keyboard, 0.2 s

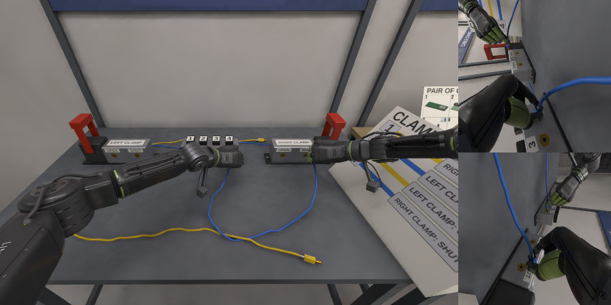R 298 448 556, -3 63 78, -100 2 -5, 2, tips 17 36 124, 16 61 126, 7 45 62, -10 43 56, -22 42 51. L 4 478 567, -2 64 77, -100 -1 -2, 5, tips 13 -31 125, 16 -56 126, 7 -45 63, -10 -43 56, -22 -42 51. Base. Head 0 37. Camera 532, 0 61 79, 100 0 0

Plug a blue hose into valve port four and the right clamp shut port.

R> f1 s1 x2 L> w1 x4
